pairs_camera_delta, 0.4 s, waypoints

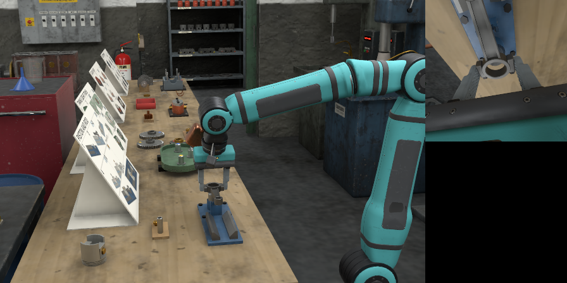R 2 126 1477, -2 87 49, -99 5 -13, 58. Base. Camera 603, -2 -96 -27

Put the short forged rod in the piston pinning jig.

position x=+0 y=+10 z=+3 rotation rx=+0.1 ry=-0.3 rz=-0.1 grip=-10 | base forward=+0 left=+1 turn_left=+0.0
